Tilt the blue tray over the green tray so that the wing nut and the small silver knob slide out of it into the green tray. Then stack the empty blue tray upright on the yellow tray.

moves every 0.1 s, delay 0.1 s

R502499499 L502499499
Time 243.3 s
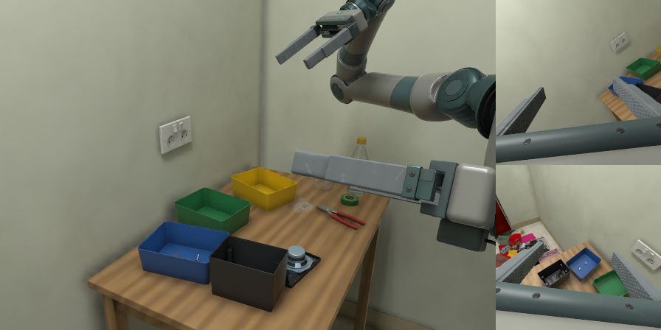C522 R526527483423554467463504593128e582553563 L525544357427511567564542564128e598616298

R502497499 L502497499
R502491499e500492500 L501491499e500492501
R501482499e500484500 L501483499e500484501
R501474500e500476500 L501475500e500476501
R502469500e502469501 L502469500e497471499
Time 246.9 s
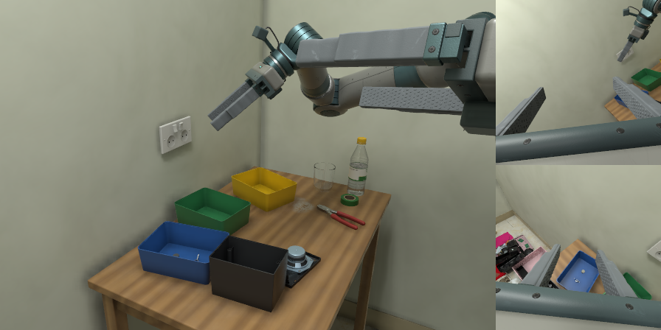C522 R480562465425564487485503599067e563561540 L524516357427511567564542564128e598589298

R478560482503512494494
R480561482503512494500
R481562482503513494495
R482563483503513494500e486517464
R482563485503514494500e481502472
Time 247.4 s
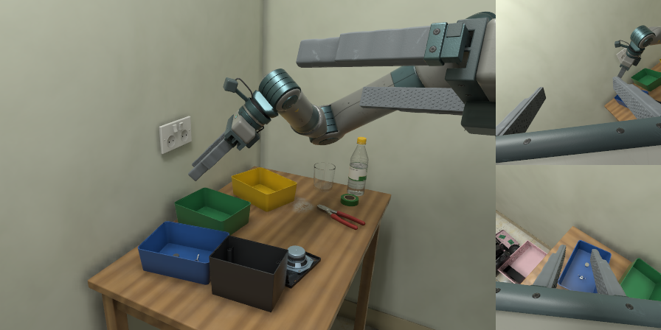C522 R469589458430571502503500600047e557577521 L524516357426511567564542564128e598589298

R483562488503514494500e476492476
R484562490503515493500e474490474
R486557493502513493500e476489474
R488549496502511495500e479489478
R491538499501507497500e485490485
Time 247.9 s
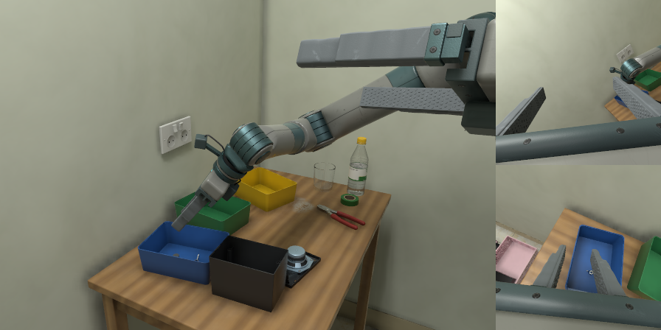C522 R461618452440578520524493597047e547576510 L524516357426511567564542564128e598589298

R494527501501504498500e491495490
R497515501500502499500
hold
hold
hold
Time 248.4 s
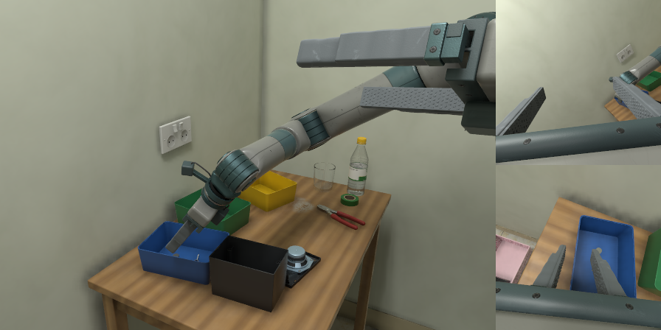C522 R458630452445579525531491595047e543574506 L525516357427511567564542564128e598589298

hold
hold
R501498500
R502497500
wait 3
R498507500
R495515500499500500500
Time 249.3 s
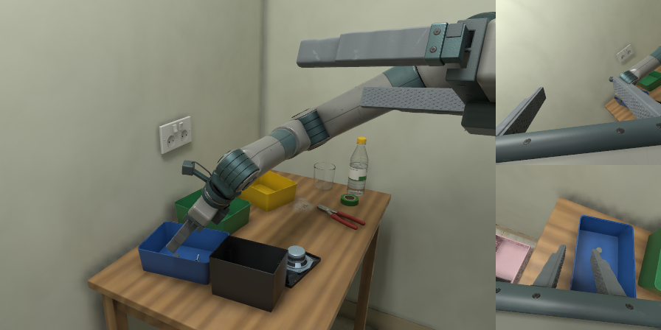C522 R458629452445579525531491595047e543573506 L525516357427511567564542564128e598589298

R492526502e500504493
R490531504499500500483e497499494
R491530505e496499494
R493525505500500500482
R495518503
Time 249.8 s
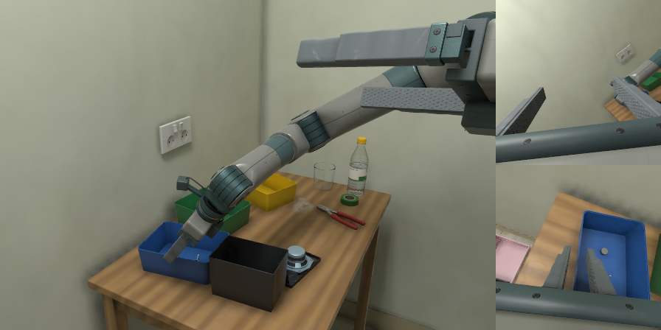C522 R455640453445580525531492595030e543574504 L524516357427511567564542564128e598589298

R497513502
R499507501
R500503500
hold
R501499500500500501482
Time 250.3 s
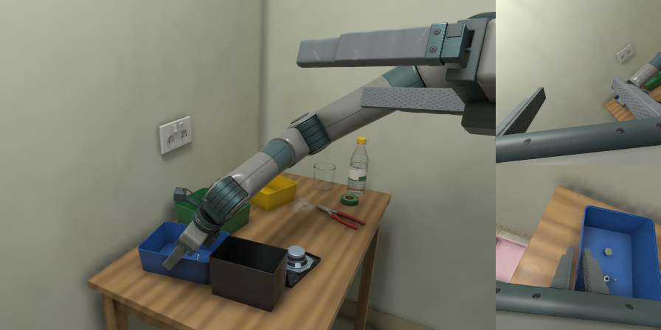C522 R453646454445580525531492595018e543576502 L525516357427511567564542564128e598589298

hold
hold
hold
R501498500
R501492500
R501485500
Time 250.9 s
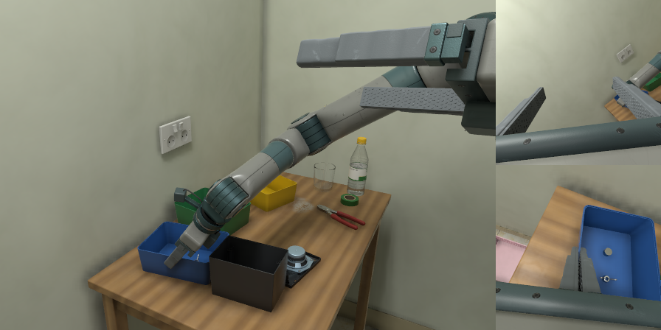C522 R453646454445580525531492595002e543576502 L524516357427511567564542564128e598589298

R500474502
R500465503
R498457508
R497453511
R497457514
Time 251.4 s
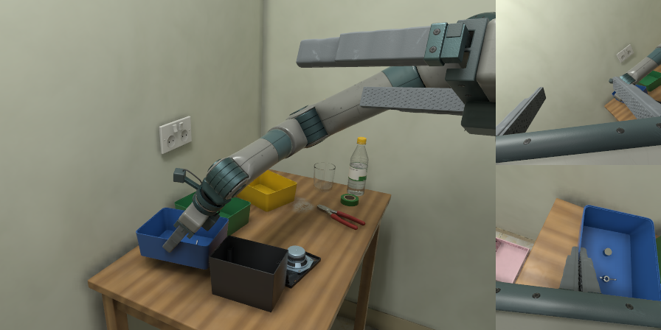C522 R452633456444579524531493595002e542571506 L524516357427511567564542564128e598589298

R497465514
R499479509
R499489505
hold
hold
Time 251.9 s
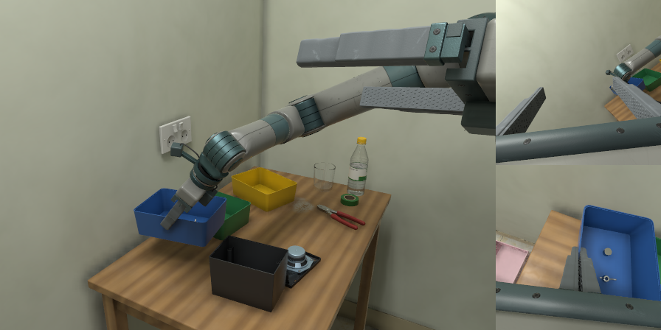C522 R451622461444580524531492595002e541566511 L524516357427511567564542564128e598589298

hold
R503493504498502499500
R505488509496504498500
R507483515491508497500
R508482520488511496500
R509481524486514496500
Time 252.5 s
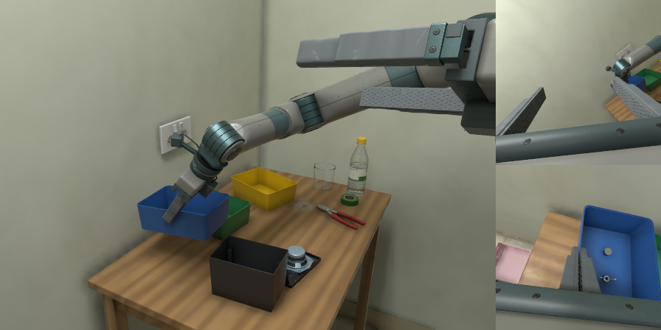C522 R452619464448582522537498593002e542564514 L524516357427511567564542564128e598589298

R510480527486516496500
R511480529486516497500
R511480530486517498500
R511481530486517499500e513487526
R510482529486517500500e513488524
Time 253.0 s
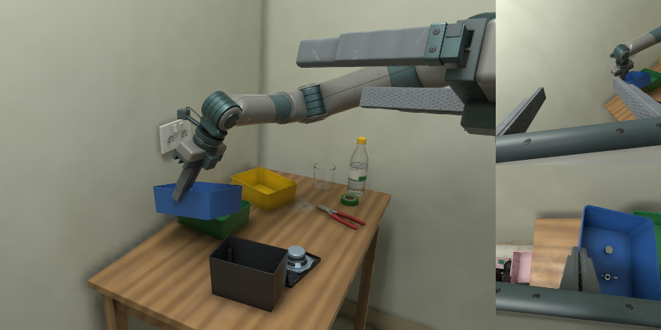C522 R457611476456589514558516580002e547560524 L524516357427511567564542564128e598589298

R509483529487518500500
R509484527488518501500
R508484526488518502500
R508486526488518502500
R508486526488518503500 L502499499
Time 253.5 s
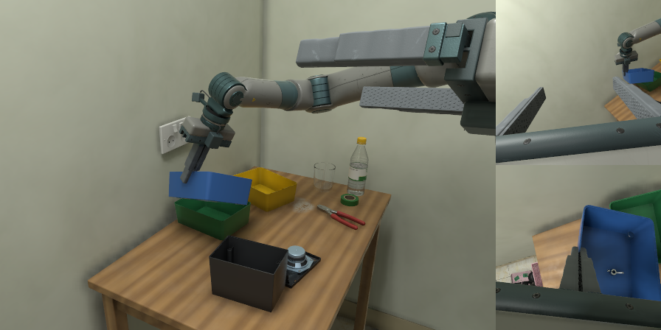C522 R460604489457590507577532556002e554555535 L524516357427511567564542564128e598589298

R508486526488517504500
R508486527487517505500
R508486528486516506500
R507486529486515507500
R507486530486514508500
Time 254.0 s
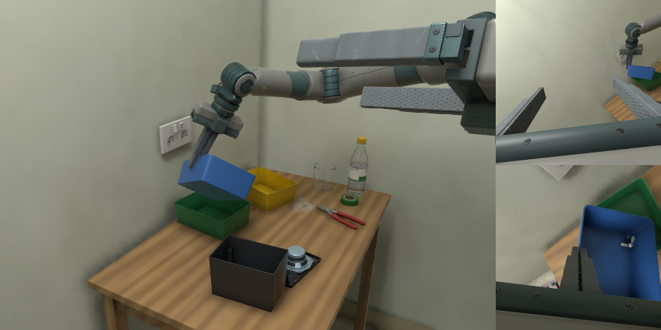C522 R463599501452588501585546526002e564551546 L524516357427511567564542564128e598589298

R507487530485512510500
R508488531484510511500
R508489530484507512500
R507489529483504513500
R505491525483501513500
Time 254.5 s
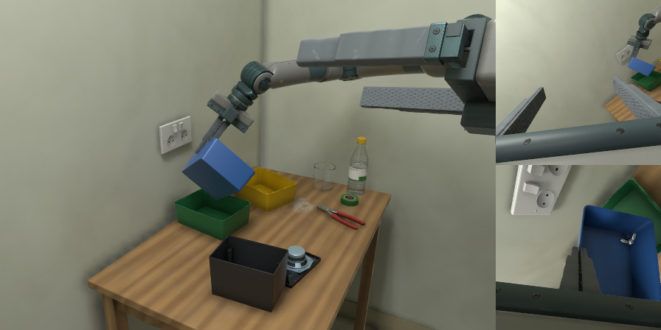C522 R466594515437577490578563499002e581536561 L525516357427511567564542564128e598589298

R505492522483499513500e511431508
R505496519484498513500e505453502
R506498517483496513500
R507502513483495512500
R507503509483494512500e503512502
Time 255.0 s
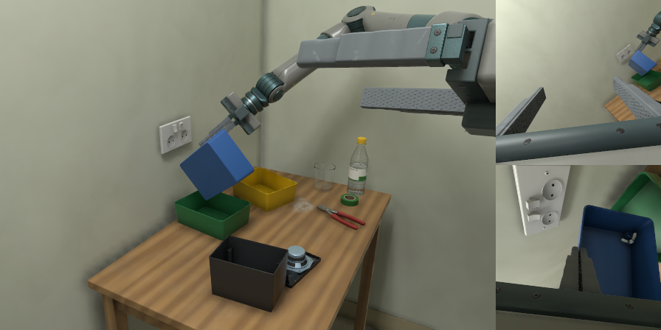C522 R467593523424558470564575483002e587509565 L524516357427511567564542564128e599589298

R507505507483494512500
R508507505482495512500 L502499499
R509509508481497512500
R510510512481498513500
R512512516482500513500
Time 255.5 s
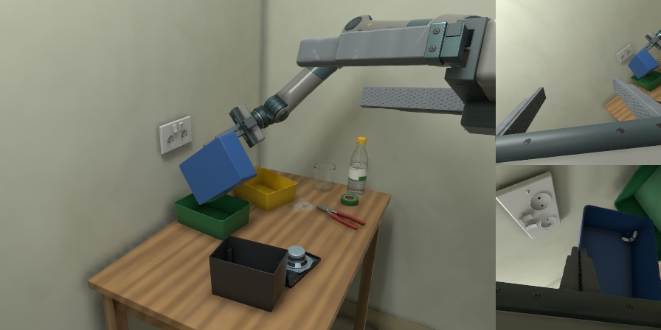C522 R470597528418532452551579465002e588516566 L525516357427511567564542564128e598589298

R513512517482501512500
R512512516483501511500
R511509514485501510500
R509508511488501508500
R507505508491501506500
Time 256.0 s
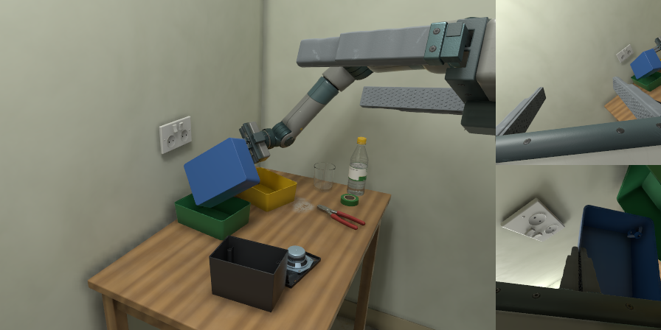C522 R474602535415505448538575445002e588534564 L525516357427511567564542564128e599589298

R505502504
R503500501497500502500
hold
hold
hold
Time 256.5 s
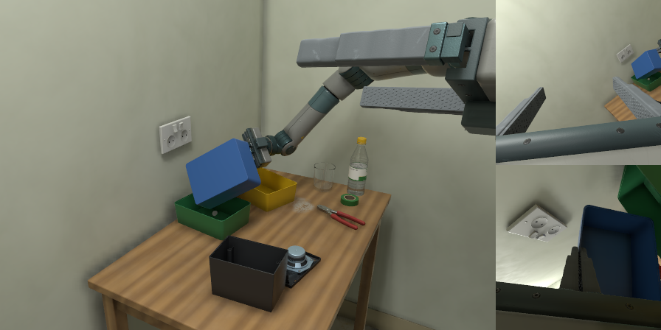C522 R476604537415498448534573440002e588541562 L525516357427511567564542564128e599589298

hold
hold
R502497499
hold
hold
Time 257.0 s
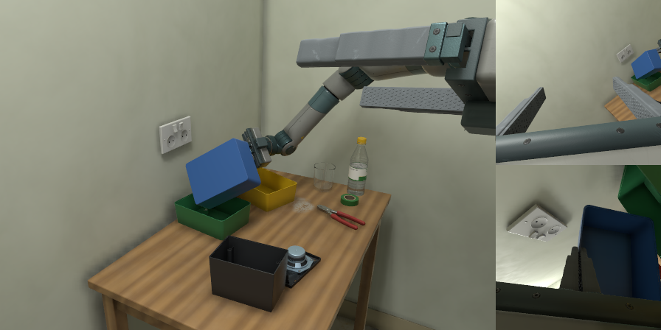C522 R476604537415498448534573440002e588541562 L524516357427511567564542564128e599589298

hold
R502487499503504499500
R503475499507507497500
R504467498514507494500
R505467497520505490500
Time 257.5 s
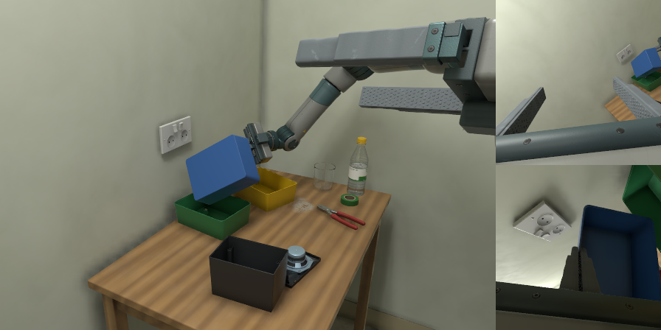C522 R476599537412502453533575442002e589534564 L524516357427511567564542564128e599589298

R507474499524503487500
R509482502526501485500
R512490506526498485500
R514495511526497485500
R516497513526496486500
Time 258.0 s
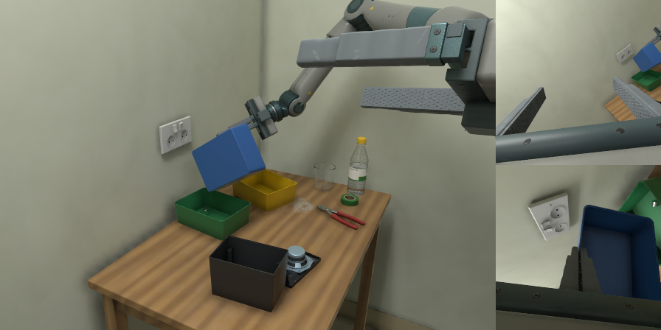C522 R479591538415536463548583472002e589501565 L525516357427511567564542564128e599589298

R517496514526495486500
R518496514526494486500
R519498514526494486500
R519503514526494486500
R520508514526493486500
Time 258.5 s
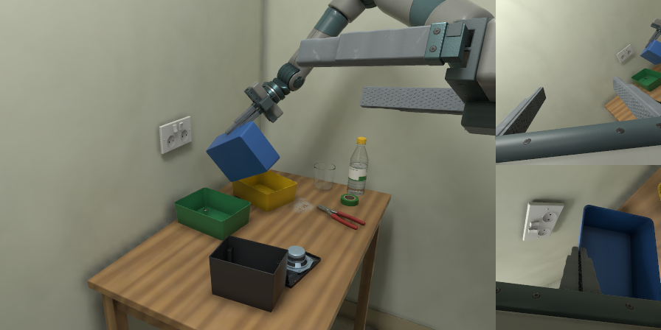C522 R486590544429566478566574509002e589481560 L524516357427511567564542564128e599589298

R520513513525493487500e511506506
R520516514525493487500e513517511
R521520515526494488500e508523511
R522523517527494488500
R522528517527494488500
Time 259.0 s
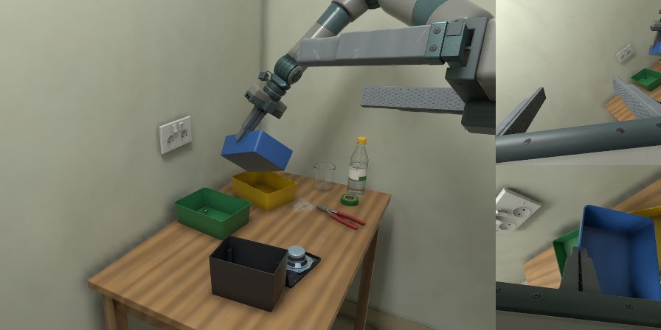C522 R495598551446584501577549542002e592482561 L525516357427511567564542564128e598589298

R522531518527494488500
R522535518527495489500
R521537517527495489500
R518535514525496490500
R514532510522496491500
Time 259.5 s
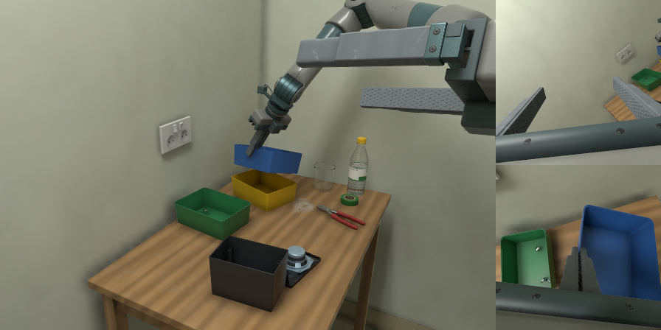C522 R503613559460586532578513562002e589496564 L524516357427511567564542564128e598589298

R511526507518498493500
R509520505513498495500
R506512502508499497500
hold
hold
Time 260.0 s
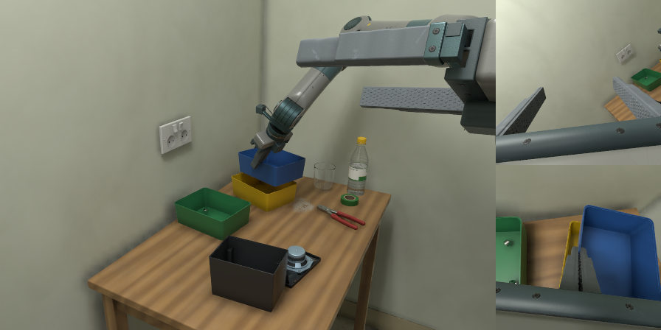C522 R507623562466580549575492565002e587517565 L524516357427511567564542564128e598589298

hold
R496499499
R491500499501500500500
R486502498
R484505498
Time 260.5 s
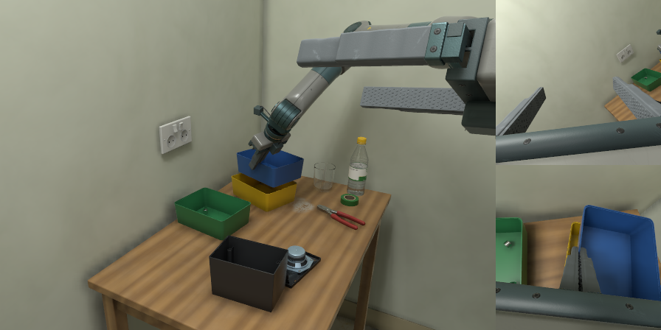C522 R505624562466580550576491565002e587520565 L525516357427511567564542564128e598589298

R488506498
R494506499
R499506499
R501506499
R501509499
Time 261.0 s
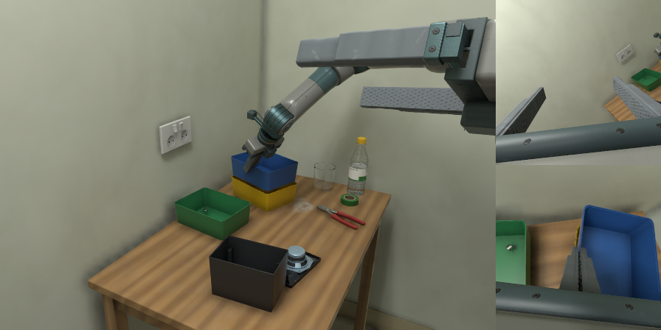C522 R501627561466580550576491565002e587530564 L524516357427511567564542564128e598589298

R502512499
R502514500
R502514500
R501514499
R501513499
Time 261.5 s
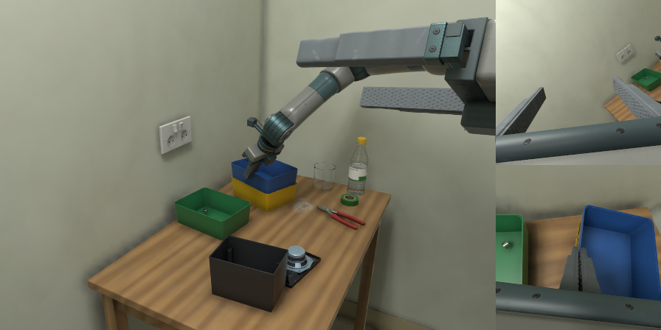C522 R501633561466580550576491565002e587535563 L524516357427511567564542564128e598589298

R501510500
R501506500
R501502500
hold
hold
R501500499501500500532
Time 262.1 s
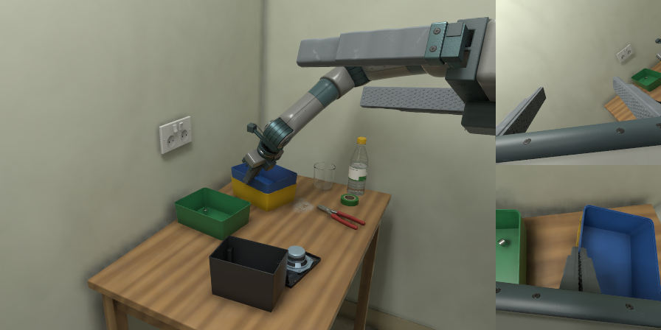C522 R501637561466580550576491565002e587540562 L525516357427511567564542564128e598589298

hold
hold
hold
hold
hold
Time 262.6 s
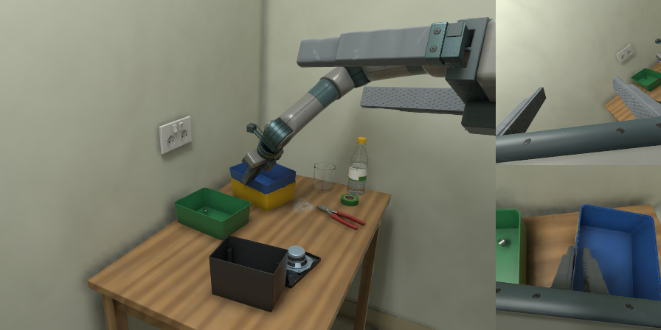C522 R501637561467580550575491565031e587540562 L525516357427511567564542564128e598589298

R501498500
hold
R502492498
R503483495
R505468492
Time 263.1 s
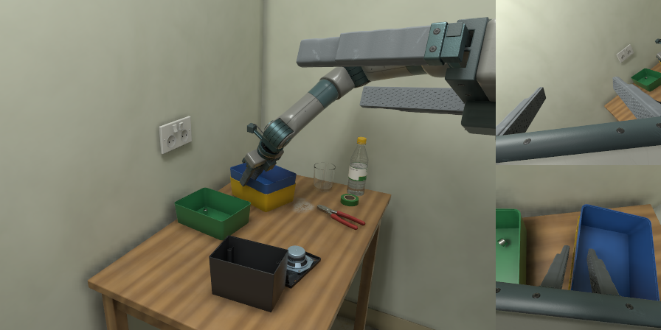C522 R501637561466579551576490565034e587540562 L525516357427511567564542564128e598589298

R507454488
R508444484500500500540
R510440482499500500540
R510444482499501500540
R510452483500500500540
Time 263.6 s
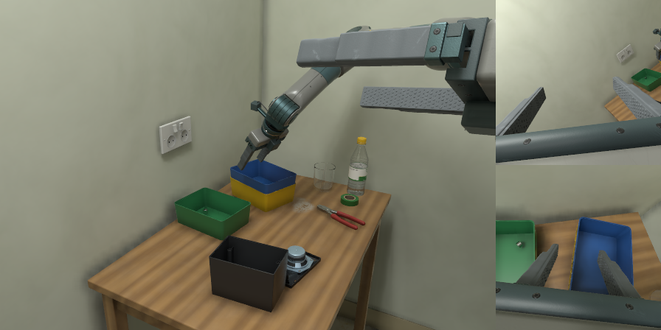C522 R503616555466579550575491565088e587524565 L525516357427511567564542564128e598589298

R509467487500500500536
R506482492
hold
R502498499
hold
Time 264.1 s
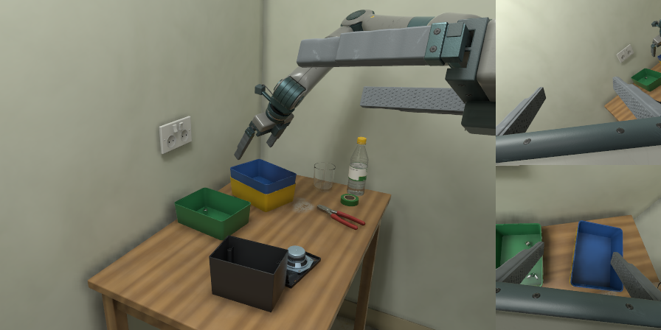C522 R506605551466579550576491565127e587512565 L525516357427511567564542564128e598589298

hold
hold
hold
hold
hold
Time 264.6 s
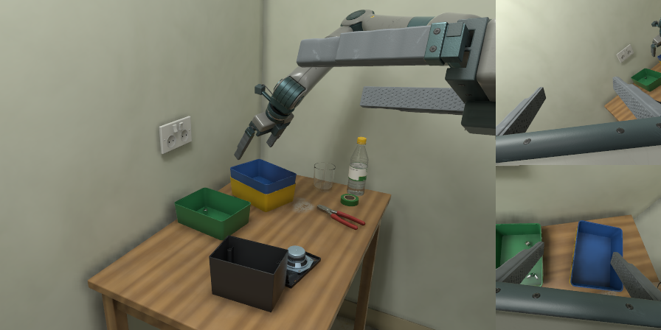C522 R506605551466579550576491565127e587512565 L525516357427511567564542564128e598589298

hold
hold
hold
hold
hold
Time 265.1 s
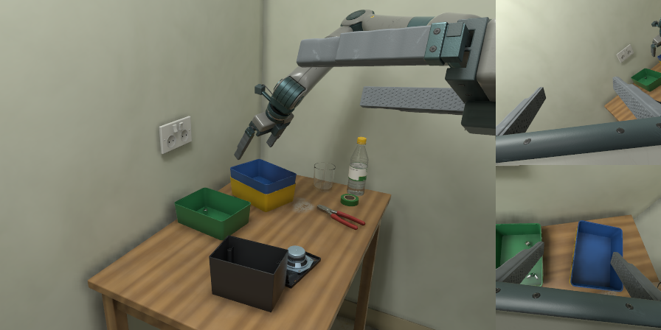C522 R506605551466579550576491565127e587512565 L525516357427511567564542564128e598589298

done
